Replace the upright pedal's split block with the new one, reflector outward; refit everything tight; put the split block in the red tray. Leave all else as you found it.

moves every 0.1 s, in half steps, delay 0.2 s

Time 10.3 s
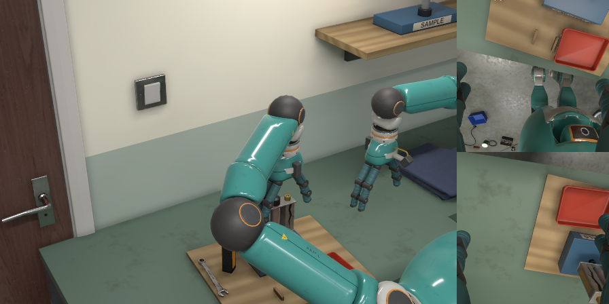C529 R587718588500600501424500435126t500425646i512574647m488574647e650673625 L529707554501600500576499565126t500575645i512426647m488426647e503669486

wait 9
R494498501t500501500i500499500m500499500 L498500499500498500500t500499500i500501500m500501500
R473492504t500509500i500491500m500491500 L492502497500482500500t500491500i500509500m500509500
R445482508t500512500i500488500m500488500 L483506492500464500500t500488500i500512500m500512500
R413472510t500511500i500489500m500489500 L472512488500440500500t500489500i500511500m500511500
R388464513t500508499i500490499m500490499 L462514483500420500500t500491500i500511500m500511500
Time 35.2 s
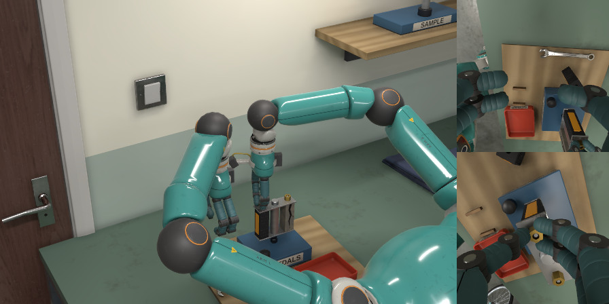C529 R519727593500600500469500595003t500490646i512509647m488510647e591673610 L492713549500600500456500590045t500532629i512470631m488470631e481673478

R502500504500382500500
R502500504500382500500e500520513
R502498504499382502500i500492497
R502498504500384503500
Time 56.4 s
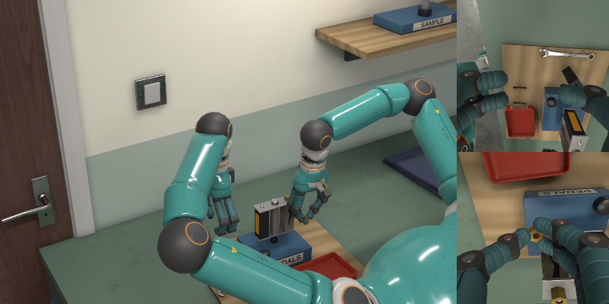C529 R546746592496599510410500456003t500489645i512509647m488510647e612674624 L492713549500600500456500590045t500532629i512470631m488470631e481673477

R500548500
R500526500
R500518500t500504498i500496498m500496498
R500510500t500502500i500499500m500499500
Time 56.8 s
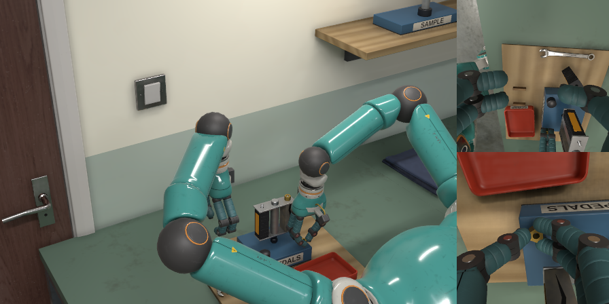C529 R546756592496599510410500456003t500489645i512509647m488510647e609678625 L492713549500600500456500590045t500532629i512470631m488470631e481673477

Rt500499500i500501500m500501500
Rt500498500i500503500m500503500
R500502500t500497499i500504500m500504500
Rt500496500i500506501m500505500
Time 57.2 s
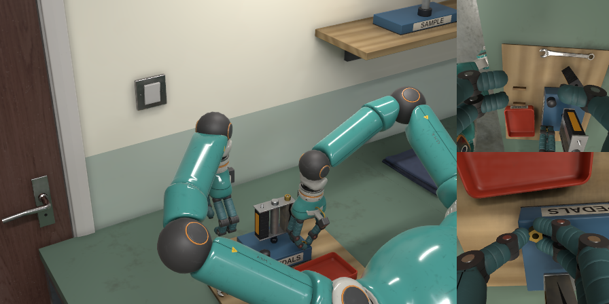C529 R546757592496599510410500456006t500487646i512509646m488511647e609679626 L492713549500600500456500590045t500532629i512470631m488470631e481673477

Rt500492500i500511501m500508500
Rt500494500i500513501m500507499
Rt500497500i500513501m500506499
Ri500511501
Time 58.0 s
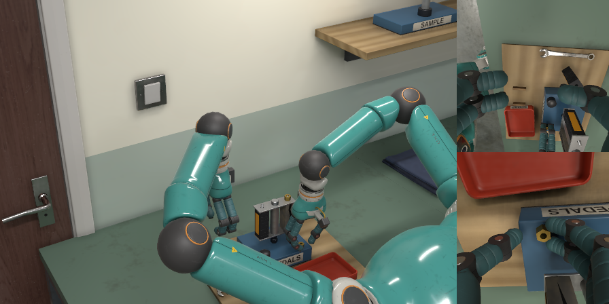C529 R546756592496599509410500456024t500481645i512524647m488521646e609679626 L492713549500600500456500590045t500532629i512470631m488470631e481673478

Ri500495500
Ri500494500
hold
Rt500498500i500499500m500501500
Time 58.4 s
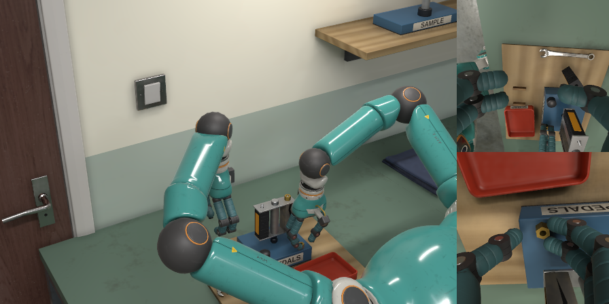C529 R546755592496599510410500456021t500481645i512520647m488518646e609678625 L492713549500600500456500590045t500532629i512470631m488470631e481673477

R500496500
R500490500
hold
hold
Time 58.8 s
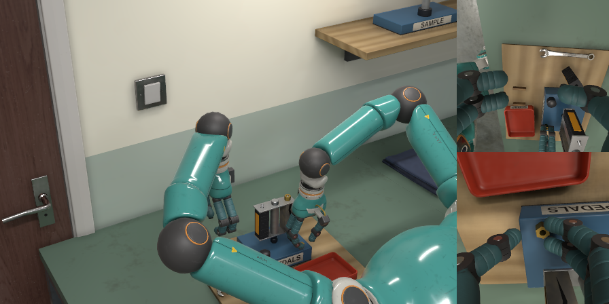C529 R546754592495599510410500456023t500479645i512519647m488519646e609678625 L492713549500600500456500590045t500532629i512470631m488470631e481673477

hold
R500474500
R500442500
R500408500e522462485
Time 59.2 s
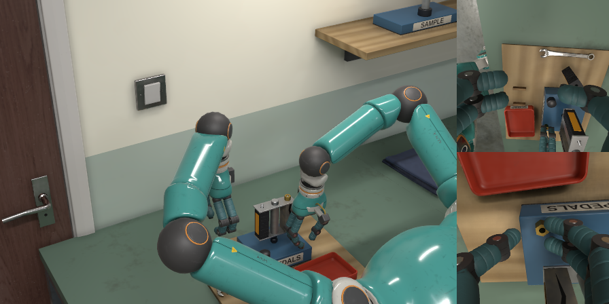C529 R546752592496599510410500456023t500479645i512519647m488519646e610677625 L492713549500600500456500590045t500532629i512470631m488470631e481673478

R500388500500502500500e522456479
R496382502499518502500e517456475
R491396505496538502500t500504500i500497500m500497500e511460473
R487432510495562503500t500503499i500498499m500499500e500480484
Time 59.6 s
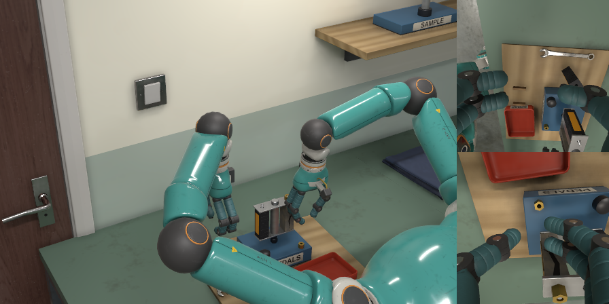C529 R545727593495599509407499464023t500479645i512519647m488519646e614669621 L492713549500600500456500590045t500532629i512470631m488470631e481673477

R484468513492584504500t500503500i500497500m500498500e491498495
R482492516492594504500t500502500
R482500516493598502500t500505499i500496499m500497499
R482500513495596503500t500501500i500499500m500499500e487504497
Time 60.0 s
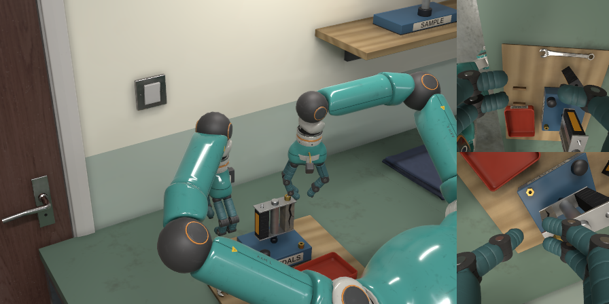C529 R543720595497600506401496516018t500482645i512517646m488517646e614666619 L492713549500600500456500590045t500532629i512470631m488470631e481673477

R482500513496596502500
R482502516494596501500t500498501m500500501
R482500516494598501500
R483500515494598501500i500501500e487504497
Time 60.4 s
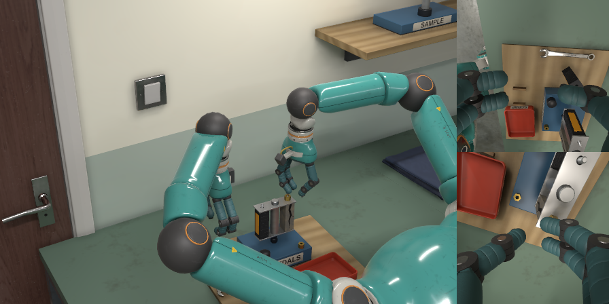C529 R538721599499600503443497582016t500483645i512516646m488516646e611666618 L492713549500600500456500590045t500532629i512470631m488470631e481673477

R483500515496592499500e487504497
R486508512497574498500e489500494
R489510507498550499500e495496493
R495508503500526500500
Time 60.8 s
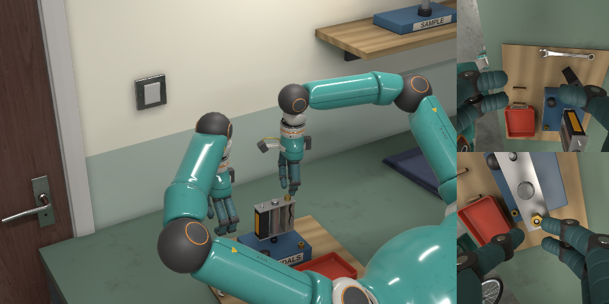C529 R535721601500600500496500600016t500483646i512516646m488516647e608666616 L492713549500600500456500590045t500532629i512470631m488470631e481673477

hold
hold
R500502500500524500500e501506506
R500506500500552500500
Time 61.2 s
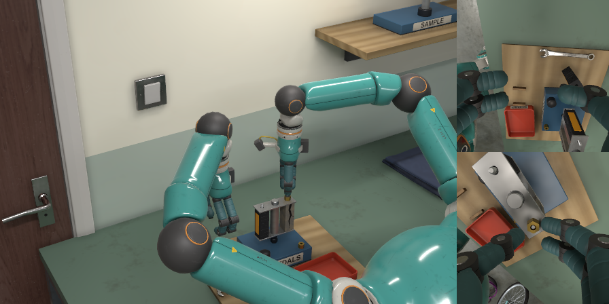C529 R535722602500600500509500600016t500483646i512516646m488516647e608666616 L492713549500600500456500590045t500532629i512470631m488470631e481673477

R498508499500580500500
R498510499500600500500
R498510499498602499500
R497510500498588499500t500503500i500497500m500497500
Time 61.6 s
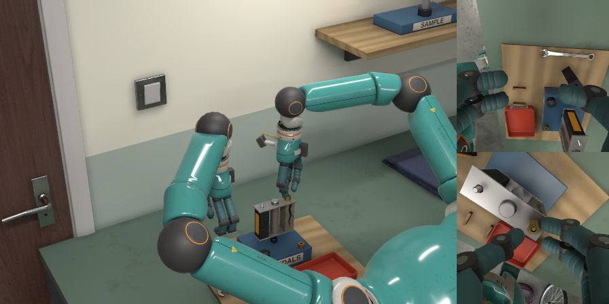C529 R535724601500600500565500576016t500483646i512516646m488516647e608665615 L492713549500600500456500590045t500532629i512470631m488470631e481673477

R497514500501556498500t500504499i500498499m500497499
R498520499500526500500t500503500i500497500m500497500
R500514500500508500500t500505500i500496500m500495500
hold
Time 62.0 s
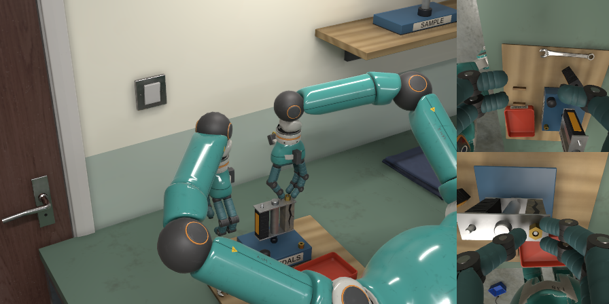C529 R534727601500600500588500548011t500486645i512514646m488514646e607664614 L492713549500600500456500590045t500532629i512470631m488470631e481673477

Rt500505500i500496500m500495500
Rt500499500i500496500m500494500
Ri500496500
Rt500499499i500495500m500493499
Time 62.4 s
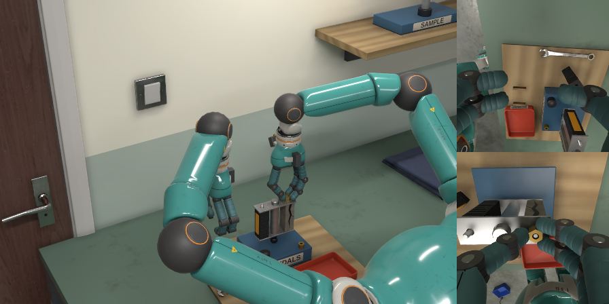C529 R534727601500600500588500548006t500488646i512511646m488511647e607664614 L492713549500600500456500590045t500532629i512470631m488470631e481673477

Ri500495500
Rt500505498i500498499m500496498
Rt500511496i500496497m500492496
Rt500516494i500492496m500489495
Ri500491496m500488495
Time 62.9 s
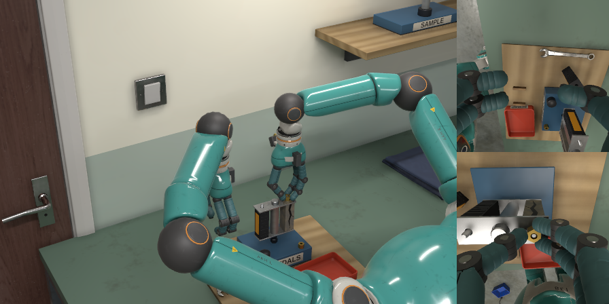C529 R534727602500600500588500548004t500487645i512508647m488509647e607664614 L492713549500600500456500590045t500532629i512470631m488470631e481673477

R498502499500496500500t500513494i500491496m500488495
R500502500500480500500m500487495
R500500500499458502500t500511495i500492496m500488495
R501500498499424502500t500512495i500491496m500488495e501512511
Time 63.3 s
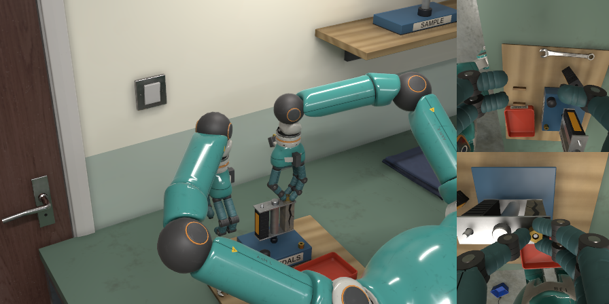C529 R534727601500600500582500557002t500489645i512508646m488508647e607665615 L492713549500600500456500590045t500532629i512470631m488470631e481673477

R502500497500394503500t500510496i500492497m500490496
R504500498502382501500t500508496i500494497m500491496
R504500498502378501500t500509496i500493497e498524519
R503500500499378502500t500511495i500492496m500490496
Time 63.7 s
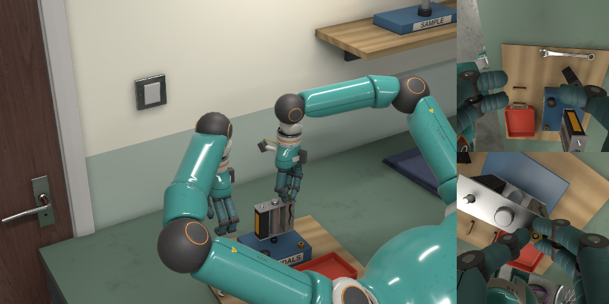C529 R535727601500600500520500598002t500489645i512508646m488508647e607669618 L492713549500600500456500590045t500532629i512470631m488470631e481673477

R504500501499378502500t500512494i500491496m500489495e499524517
R504500501499378502500t500513494
R504500501502378501500e497522513
R503500502500378500500
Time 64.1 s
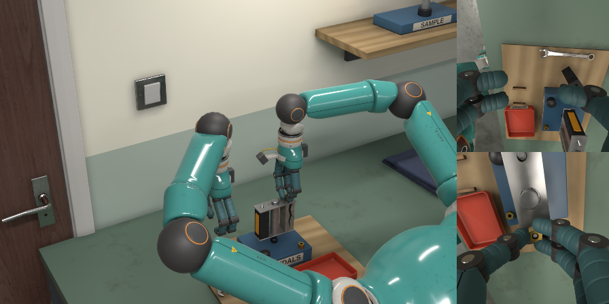C529 R535727601500600500436500577002t500489645i512508646m488508647e607674622 L492713549500600500456500590045t500532629i512470631m488470631e481673477

R503500502500378500500e496522512
R502500504499378502500
R502498504499378502500
R501500506502378501500e491522508
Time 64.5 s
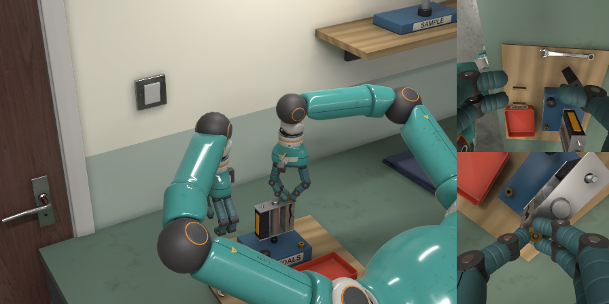C529 R536727601500600500400500510002t500489645i512508646m488508647e606679625 L492713549500600500456500590045t500532629i512470631m488470631e481673477

R499500504502378501500
R499498504499378502500e491518505
R498498506499378502500
R498500503502378501500e493518505
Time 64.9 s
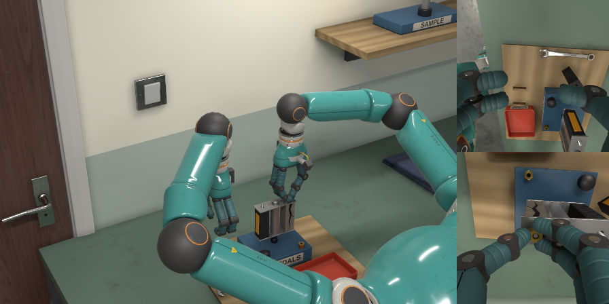C529 R535727602500600499439499421002t500490645i512508646m488509647e604684626 L492713549500600500456500590045t500532629i512470631m488470631e481673477

R496500502502378501500
R496498502502378501500e489516501
R496498502499378502500i500489495m500488495
R496500499499378502500e496502499
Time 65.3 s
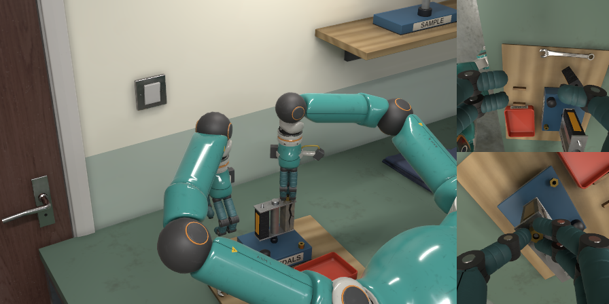C529 R535727602500600500512500401001t500490645i512508646m488509647e602689627 L492713549500600500456500590045t500532629i512470631m488470631e481673478

R496498499500376503500e500494497
R497498498500378503500e500494497
R497498498502382501500e498494496
R498498499502402501500
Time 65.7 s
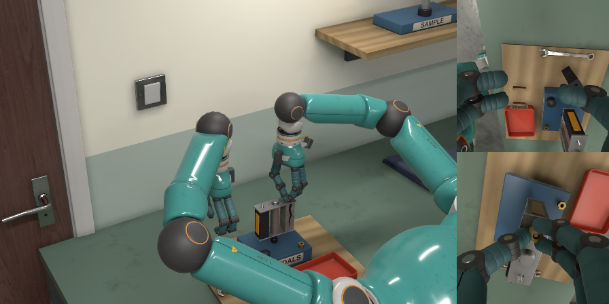C529 R534727602500600499590500457001t500490645i512508646m488509647e601689627 L492713549500600500456500590045t500532629i512470631m488470631e481673478

R498500499500430500500e496502499
R498500499500462500500
hold
R500498500
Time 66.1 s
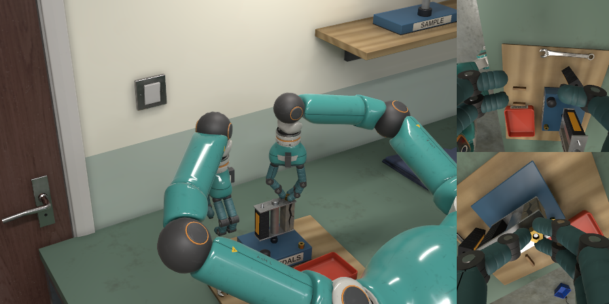C529 R534727602501600500600499499001t500490645i512508646m488509647e601689627 L492713549500600500456500590045t500532629i512470631m488470631e481673477

Rt500509496i500491496m500489496
Rt500505498i500495498m500493498
Rt500502499i500498499m500498499
R500496500500502500500t500499500i500501500m500501500
R500494500500514500500t500499500i500502500m500502500
R502494501500534500500t500497500i500503500m500503500
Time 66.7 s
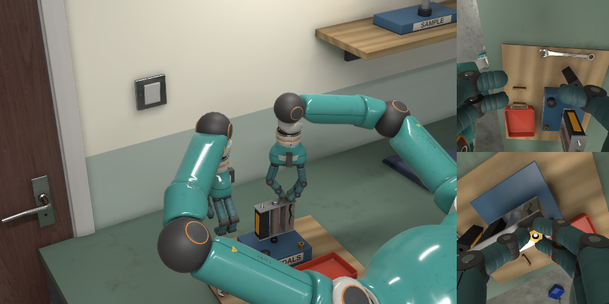C529 R534727602500600500600500499004t500488645i512509646m488510647e601689627 L492713549500600500456500590045t500532629i512470631m488470631e481673477

R503494502500568500500t500496499i500504499m500504499
R503496502500598500500t500495500i500506500m500506499e508482496
R502500501500612497500t500497500m500504499
R502500501498614499500e509478495
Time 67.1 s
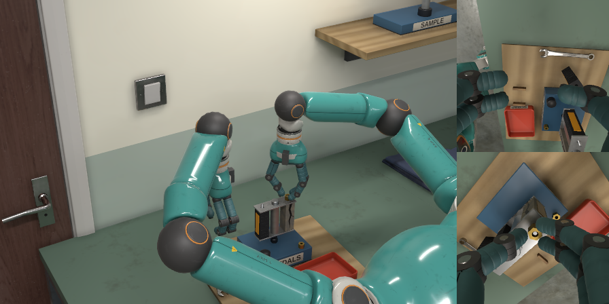C529 R535726602500600500584500445014t500484645i512514646m488515647e602687627 L492713549500600500456500590045t500532629i512470631m488470631e481673477

R502500501500612500500
R503500500501612498500
R503502500500614497500e506480492
R502498501498614499500
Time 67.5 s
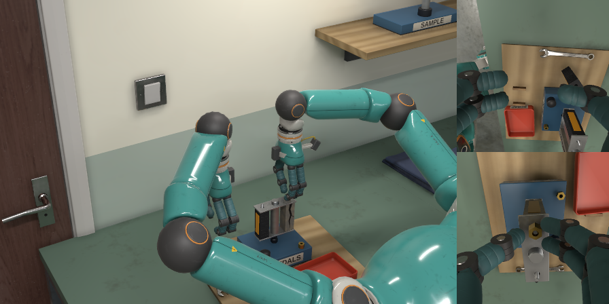C529 R535726602500600500516500401016t500483645i512516646m488516646e604683626 L492713549500600500456500590045t500532629i512470631m488470631e481673477

R502498501500614500500e512476492
R503500500500614500500
R501500498501614498500
R501500498500614497500e507476488
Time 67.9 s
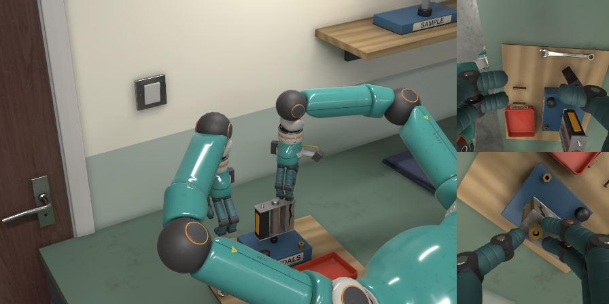C529 R535726602500600500446500416016t500483645i512516646m488516646e606678624 L492713549500600500456500590045t500532629i512470631m488470631e481673478

R500500497498612499500
R500500497500614500500
R501502498501614498500e507476485
R500500497498614499500
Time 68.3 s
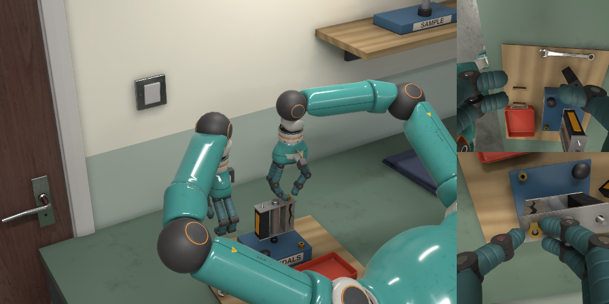C529 R535726602500600500400500494016t500483645i512516646m488516646e607674621 L492713549500600500456500590045t500532629i512470631m488470631e481673477

R500498497498614499500e505474484
R500500497501612498500
R498500499501612498500
R498502499500614500500e501492493
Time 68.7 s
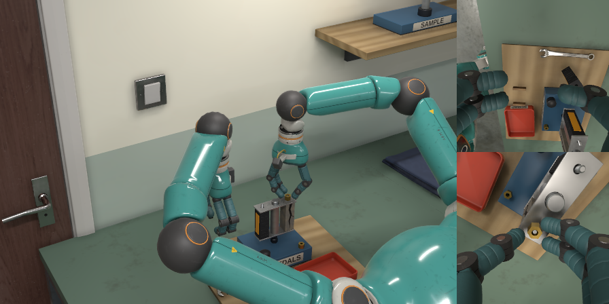C529 R535726601500600500428500570016t500483645i512516646m488516646e608668618 L492713549500600500456500590045t500532629i512470631m488470631e481673477

R498498499500614500500e500500500
R500500500498612499500
R497500500498612499500e497502500
R497502500501610498500t500504500i500497500m500496500
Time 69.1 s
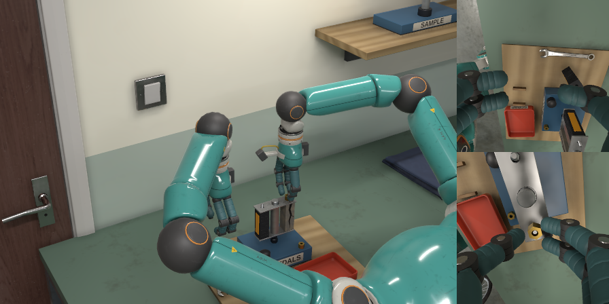C529 R535726601500600499503501600016t500483645i512516646m488516646e608667617 L492713549500600500456500590045t500532629i512470631m488470631e481673477

R497508500501590498500i500496500m500495500
R498508499500562500500t500504500i500496500
R498508499500532500500t500504500i500496500m500495500
Rt500504500i500496500m500495500
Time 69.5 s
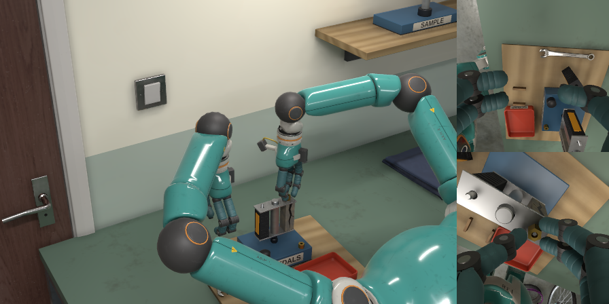C529 R535727601500600500558500582008t500487645i512513646m488512646e608666616 L492713549500600500456500590045t500532629i512470631m488470631e481673477

Rt500499500i500496500m500495500
Rt500499500i500495500m500501500
Ri500495500
Ri500494500
Rt500502499i500498499m500496499
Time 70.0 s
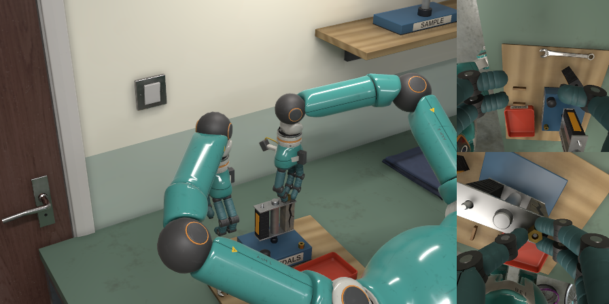C529 R535727601500600500559500581006t500487646i512509647m488511647e608666616 L492713549500600500456500590045t500532629i512470631m488470631e481673478

Rt500506498i500496498m500494498
Rt500509496i500494496m500491497
R500500500500498500500t500508497i500494497m500493498
R501500498500482500500t500506498i500495498m500495498
R501500498500458500500
R503500500500424500500
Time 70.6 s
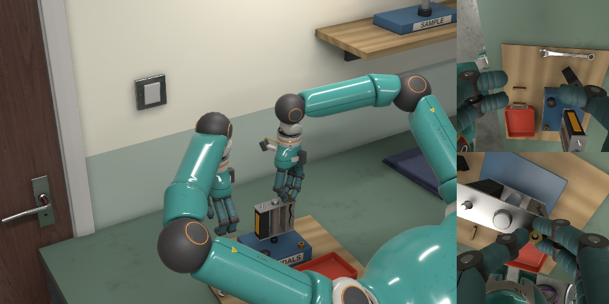C529 R535727601500600500554500584003t500488645i512508646m488509647e608666616 L492713549500600500456500590045t500532629i512470631m488470631e481673477

R503500500499398502500i500494498m500494498e499522517
R504500498499386502500i500495498m500495499
R504500501500382500500t500506497m500494498
R504500501500382500500t500507497i500494497e498522516
